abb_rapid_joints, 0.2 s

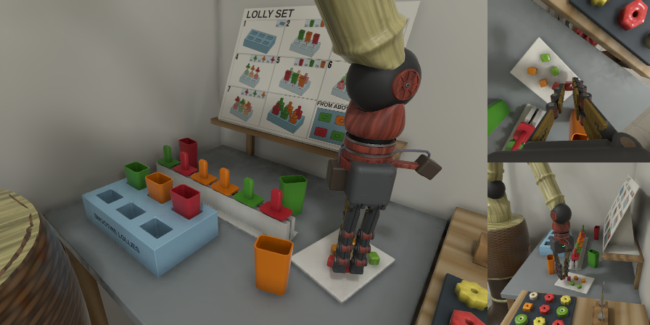R joints 40 22 38 86 0 34 -158, 468 -366 62, 0 0 -100, -87 -49 0, 17. Torso joints 247. Camera 74 -431 394, 75 51 -42, 57 -82 1
MoveAbsJ [39.8,22.0,38.0,86.0,-0.5,33.7,-158.4], vmax, fine, tool0;
g_MoveTo 16.9;
Set_torso [247.4];

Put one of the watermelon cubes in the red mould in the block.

MoveAbsJ [36.0,16.7,38.2,90.4,-0.5,34.6,-149.5], vmax, fine, tool0;
g_MoveTo 16.6;
